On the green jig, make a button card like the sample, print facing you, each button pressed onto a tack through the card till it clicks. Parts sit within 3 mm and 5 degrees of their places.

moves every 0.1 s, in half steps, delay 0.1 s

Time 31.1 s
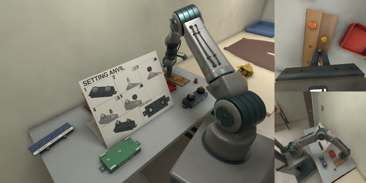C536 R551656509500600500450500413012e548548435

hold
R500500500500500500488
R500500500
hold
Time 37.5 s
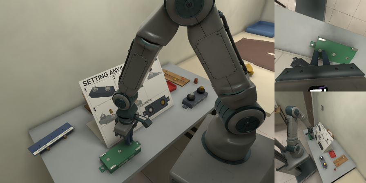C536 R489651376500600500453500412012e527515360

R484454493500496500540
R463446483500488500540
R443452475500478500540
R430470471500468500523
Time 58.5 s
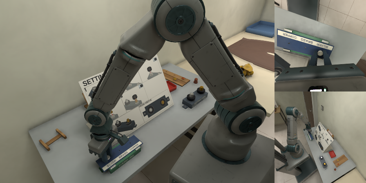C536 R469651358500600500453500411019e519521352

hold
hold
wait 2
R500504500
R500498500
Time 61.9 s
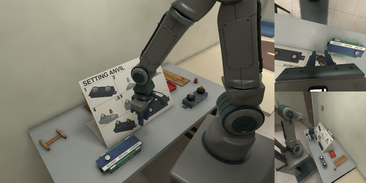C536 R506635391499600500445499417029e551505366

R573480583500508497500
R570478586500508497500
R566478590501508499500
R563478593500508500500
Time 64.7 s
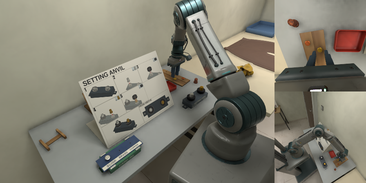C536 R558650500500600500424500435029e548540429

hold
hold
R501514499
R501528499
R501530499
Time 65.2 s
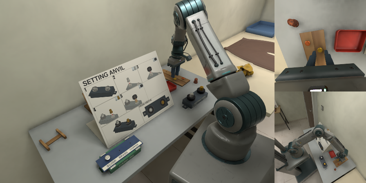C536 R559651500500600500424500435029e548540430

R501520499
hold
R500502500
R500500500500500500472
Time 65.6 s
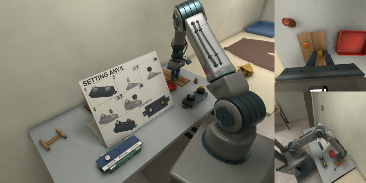C536 R559655499500600500424500435029e548542431

R500500500
hold
hold
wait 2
R500490500
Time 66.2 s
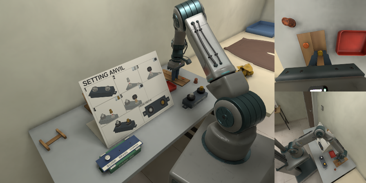C536 R559656500500600500424500435019e548542431

R500476500
R500456497
R499440493
R496420479
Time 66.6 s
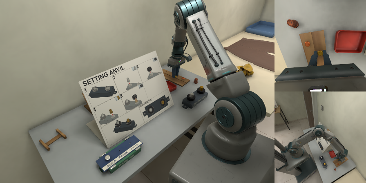C536 R559649499500600500424500435019e548539429

R493408462
R488412441
R486430422
R482452407e499438415
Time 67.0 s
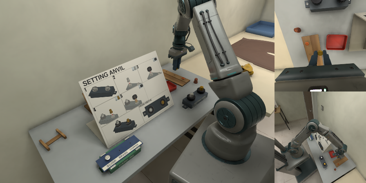C536 R557631490500600500424500435019e549527418

R481468397e501444414
R481486391
R479498390
R478506388
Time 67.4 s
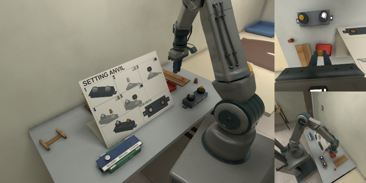C536 R553626468500600500424500435019e550515400

R476512390
R472514391
R466514394
R462514396
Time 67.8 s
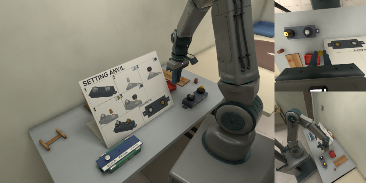C536 R547628445500600500424500435019e555507385

R458516397
R451516399
R445516402
R440516404
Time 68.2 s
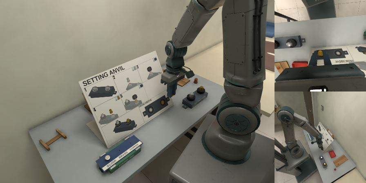C536 R537631423500600500424500435019e559504374

R435516409
R431514413
R426514416
R421514420
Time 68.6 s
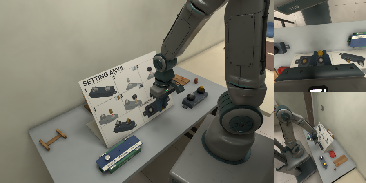C536 R523635404501600500424501435019e558503368

R416514423
R413514426
R414516427e443516469
R413516429
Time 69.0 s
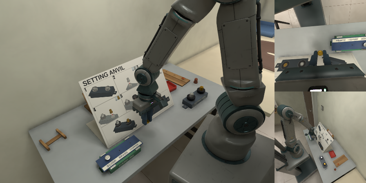C536 R506638388501600500424501435019e549505364

R413514429
R419514434
R429514441
R442514451
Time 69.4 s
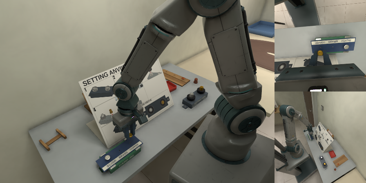C536 R488641374501600500424501435019e537510357

R454512461
R471512475
R484510487
R494506497
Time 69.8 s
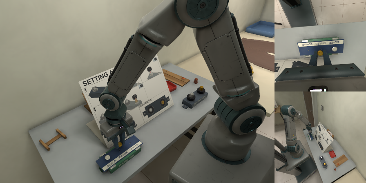C536 R480644366500600500424500435019e530514353

hold
hold
R500500500
hold
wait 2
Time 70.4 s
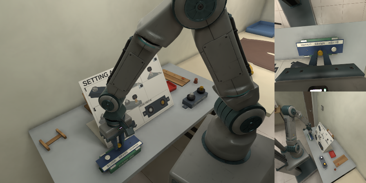C536 R479644366500600500424500435019e529514353

R499514501
R497526503
R497528503
R501522501
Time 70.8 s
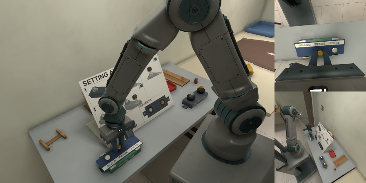C536 R479648367500600500424500435019e527516353

R503516500
R500514500
R500514500
R500512500
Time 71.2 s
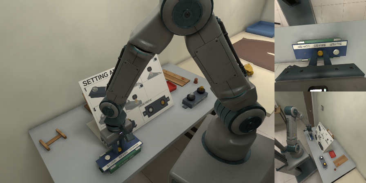C536 R479651367500600500424500435019e524518353

R500514500
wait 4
R500504500
R500498500
R500496500
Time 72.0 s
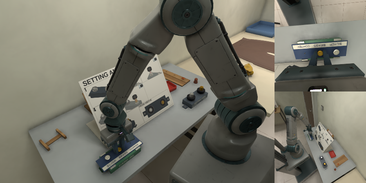C536 R479651367500600500424500435019e523518354

hold
hold
hold
hold
hold
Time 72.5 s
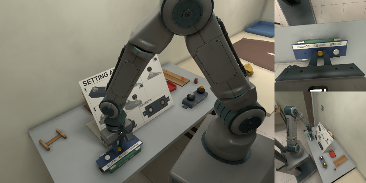C536 R479651367500600500424500435019e524517353

hold
R500502500
R500504500500500500510
hold
hold
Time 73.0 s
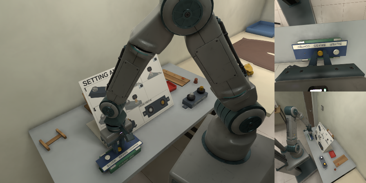C536 R479651367500600500424500435027e523518353

hold
R500498500
R500492500
R501482501
R507476507
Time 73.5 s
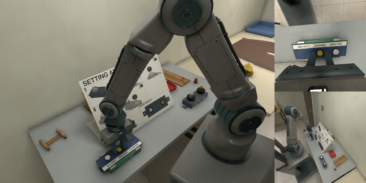C536 R479651367500600500424500435029e524517353

R519476515
R539478535
R559480552
R573484566
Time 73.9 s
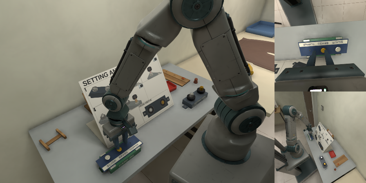C536 R483646370500600500424500435029e530514355

R581486571
R586488575
R586490575
R584492577
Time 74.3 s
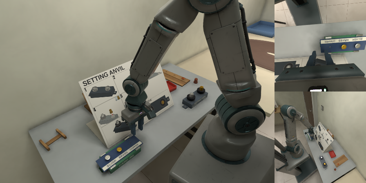C536 R500643385500600500424500435029e540509363

R583492576
R583492578
R581494580
R577494584
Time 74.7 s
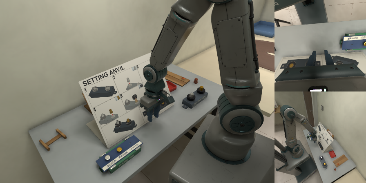C536 R517641401500600499424499435029e549506370

R573494586
R570492588
R569492590
R565492594
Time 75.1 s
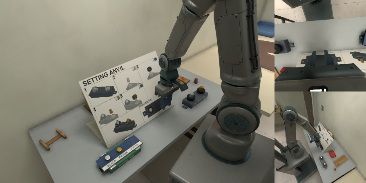C536 R533639418500600499424499435029e554506377

R560494596
R556494600e493516550
R553494600e492520551
R549492601e496522555
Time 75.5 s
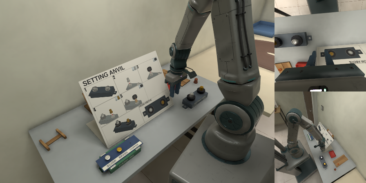C536 R546638439500600499424499435029e555508387

R548492603e498524559
R543494604
R539496606
R538496604
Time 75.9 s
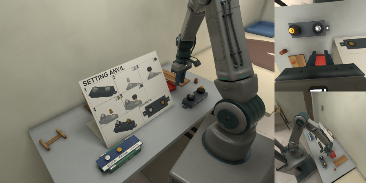C536 R557636460500600499424500435029e554514400

R539500606
R539508606
R536516603
R532528593
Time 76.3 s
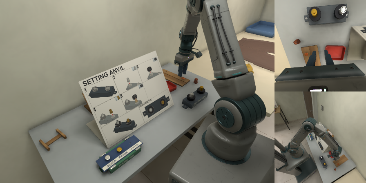C536 R565636483500600499424500435029e555523415

R528538578
R520546554
R512548531
R503538514
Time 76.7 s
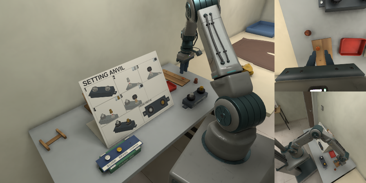C536 R571644499500600499424499435029e558535429

R501524504
R500510500
hold
R500500500
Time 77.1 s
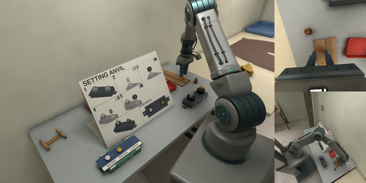C536 R572650501500600499424500435029e558538432

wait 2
R500510500
R500520497
R500524497
R500520497
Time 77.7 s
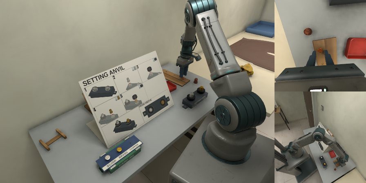C536 R572652501500600500424500435029e558539433

R501516499
R500510500
hold
R500500500
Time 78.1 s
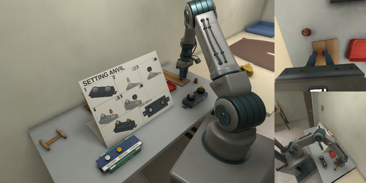C536 R572655501500600500424500435029e558541434

R500500500500500500472
hold
hold
hold
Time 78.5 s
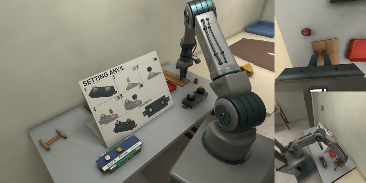C536 R572656501500600500424500435019e558541434

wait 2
R500490500
R500476497
R498456490
R493442479
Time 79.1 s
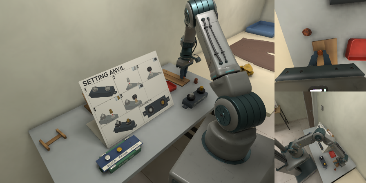C536 R572652500500600500424500435019e558540433

R483436452e485444446
R472440425
R465456404
R462474396
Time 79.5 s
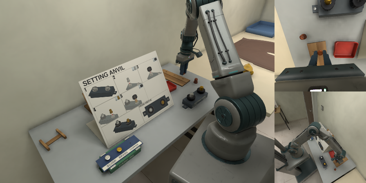C536 R567640489500600500424500435019e556528422

R462488393
R461494391
R458500392
R456504393
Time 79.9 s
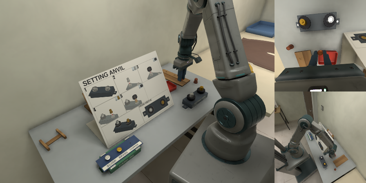C536 R559637466500600500424500435019e555517406

R455506394
R452506394
R448504396
R444504400
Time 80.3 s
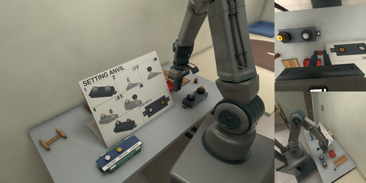C536 R549638443500600500424500435019e554510392

R440506402
R435506403
R431504407
R428504410
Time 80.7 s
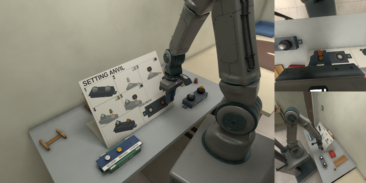C536 R536640423500600500424500435019e554507381

R426506413
R423506413
R420504416e468504461
R417504419e464506462
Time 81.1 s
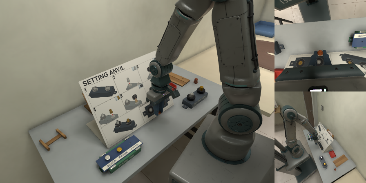C536 R520641404501600500424501435019e550506372

R414506419
R417506422
R421506426
R429506433
